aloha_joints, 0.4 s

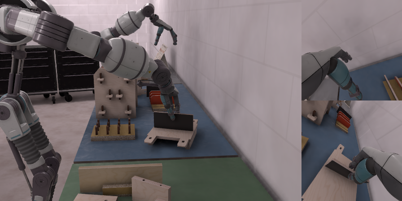R joints 97 59 -108 85 113 -32 -56, 754 -356 119, 19 -9 -98, 45 89 0, 4, tips 20 46 153, 33 69 154, 8 71 154. L joints 68 48 -26 85 43 -88 25, 815 486 379, 0 0 -100, -97 -23 0, 119, tips 22 14 152, 33 -129 154, 9 -130 154. Torso joints 542. Base. Camera 560 -1707 565, 6 96 -26, 100 -7 -1
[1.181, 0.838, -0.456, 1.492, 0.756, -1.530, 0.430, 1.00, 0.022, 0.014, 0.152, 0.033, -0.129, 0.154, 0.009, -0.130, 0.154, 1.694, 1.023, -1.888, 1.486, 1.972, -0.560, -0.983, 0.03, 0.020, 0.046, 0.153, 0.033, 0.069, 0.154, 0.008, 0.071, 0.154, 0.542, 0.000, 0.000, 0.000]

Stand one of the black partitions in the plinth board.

[1.183, 0.838, -0.457, 1.492, 0.755, -1.531, 0.430, 1.00, 0.022, 0.014, 0.152, 0.033, -0.129, 0.154, 0.008, -0.130, 0.154, 1.669, 1.034, -1.852, 1.466, 2.014, -0.599, -1.078, 0.00, 0.023, 0.066, 0.146, 0.031, 0.060, 0.151, 0.008, 0.062, 0.151, 0.542, 0.000, 0.000, 0.000]
